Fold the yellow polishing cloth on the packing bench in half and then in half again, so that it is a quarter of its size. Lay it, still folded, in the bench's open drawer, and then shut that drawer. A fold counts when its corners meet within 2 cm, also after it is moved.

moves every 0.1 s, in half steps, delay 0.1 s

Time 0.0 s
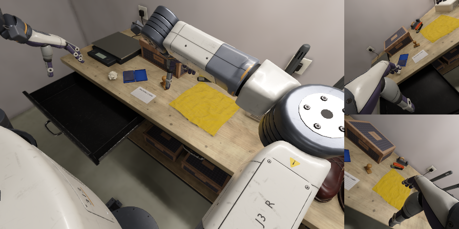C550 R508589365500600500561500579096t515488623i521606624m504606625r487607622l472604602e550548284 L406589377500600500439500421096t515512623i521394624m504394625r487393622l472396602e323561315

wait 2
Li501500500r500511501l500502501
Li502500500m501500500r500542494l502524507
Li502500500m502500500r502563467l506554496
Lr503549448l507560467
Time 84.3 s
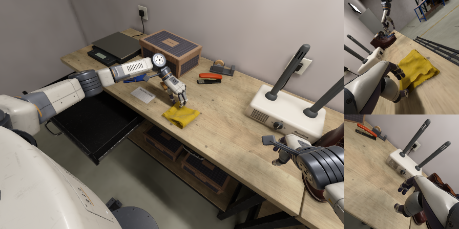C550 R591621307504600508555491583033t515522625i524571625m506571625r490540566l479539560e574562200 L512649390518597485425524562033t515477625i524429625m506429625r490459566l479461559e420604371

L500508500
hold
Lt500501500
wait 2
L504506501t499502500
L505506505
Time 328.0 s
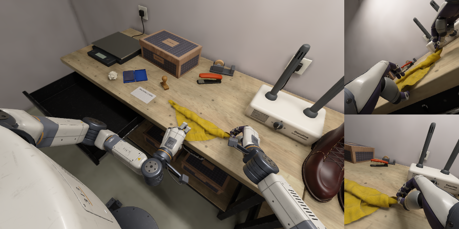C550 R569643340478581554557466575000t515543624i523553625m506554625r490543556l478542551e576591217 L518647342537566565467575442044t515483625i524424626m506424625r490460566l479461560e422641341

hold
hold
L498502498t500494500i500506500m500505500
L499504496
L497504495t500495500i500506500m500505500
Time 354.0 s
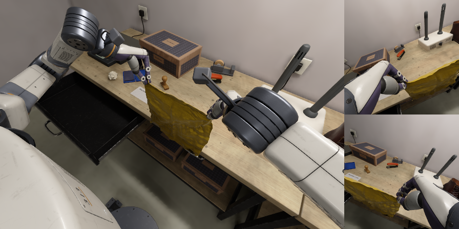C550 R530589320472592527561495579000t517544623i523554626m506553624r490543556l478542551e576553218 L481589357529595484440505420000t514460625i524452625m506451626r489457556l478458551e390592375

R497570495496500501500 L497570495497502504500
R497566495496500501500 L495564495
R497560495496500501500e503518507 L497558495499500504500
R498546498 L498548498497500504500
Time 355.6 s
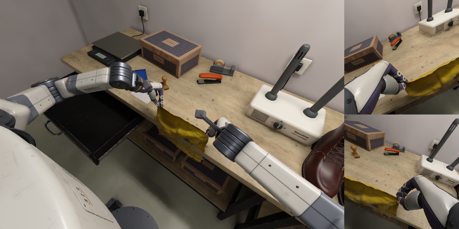C550 R541630334474594523561497579000t517544623i523555626m506553624r490543556l478542551e578570231 L491630371524596485439503421000t514460625i524452625m506451626r489457556l478458551e385612367

R540526550e496510534 L540526550504498499500
R541518552501502496500e496506536 L539516552504498499500
R541514554501502496500e495506540 L541514554
R541508554e493504537 L541508556504500501500
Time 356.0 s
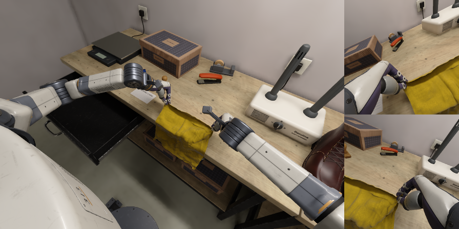C550 R549636345476594524561495579000t517544623i523555626m506553624r490543556l478542551e577572239 L500636382524596487439505421000t514460625i524452625m506451626r489457556l478458551e392614367

R543508554501500496500e491498541 L543508554504500499500
R543508554 L543508554504500499500
R543506554503500496500 L541508554504500499500
R541506554503500496500 L539506554
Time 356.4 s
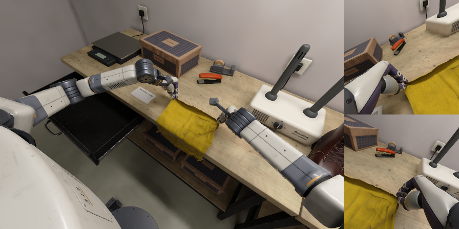C550 R558638356478594524561494579000t517544623i523555626m506553624r490543556l478542551e575572247 L509638394524597489439506421000t514460625i524452625m506451626r489457556l478458551e401613368

R538508549 L538508549504500501500
R531506540501502496500 L531506540
R523504529e491496527 L521504528
R512500514e495494515 L509502516502498498500
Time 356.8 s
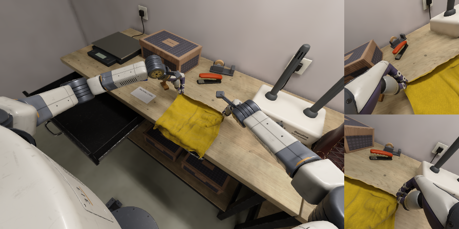C550 R566640367480595525561492579000t517544623i523554626m506553624r490543556l478542551e573574255 L517640404523597491439508421000t514460625i524452625m506451626r489457556l478458551e411612369

R503498505 L503500505
hold
hold
hold
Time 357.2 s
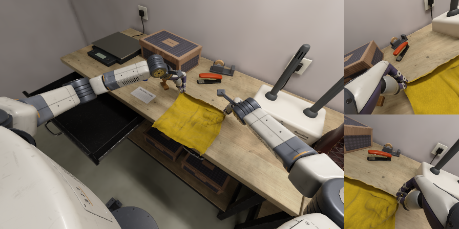C550 R567640369481595526561491579000t517544623i523554626m506553624r490543556l478542551e572573258 L518640406524597492439509421000t514460625i524452625m506451626r489457556l478458551e412612369

hold
R507496507500500498500 L504496509502500500500
R513492517 L513492517
R518490524501500496500 L520488524504500501500
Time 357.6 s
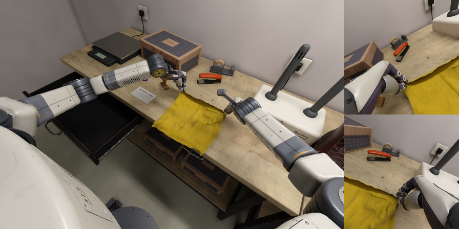C550 R568639370481595526561491579000t517544623i523554626m506553624r490543556l478542551e572573258 L519639407524597493439509421000t514460625i524452625m506451626r489457556l478458551e413612369

R521490528503500494500 L523488529504500499500
R523488529503500494500 L523488531506500499500
R521488528 L521486530506500499500
R518488524501500496500 L518490524
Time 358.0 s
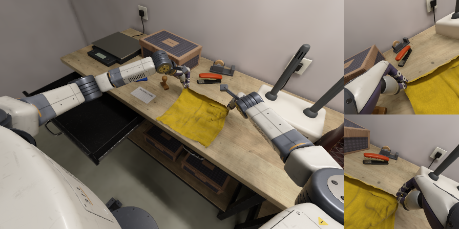C550 R573637375484595527560488579000t517544623i523554626m506553624r490543556l478542551e570574262 L523637413525597496439512421000t514460625i524452625m506451626r489457556l478458551e418609369

R513492519501500496500 L515492519504498501500e516482503
R508494510 L508496510e508488501
R504498503
hold
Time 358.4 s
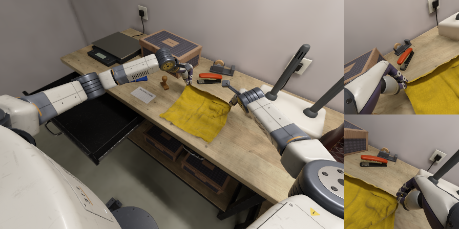C550 R575636379486595527560487579000t517544623i523554626m506553624r490543556l478542551e568573265 L526636416524597498440514421000t514460625i524452625m506451626r489457556l478458551e422606370

hold
hold
hold
R494492491502500498500 L492492490502500498500
R485484479505500495500 L483484479503502496500
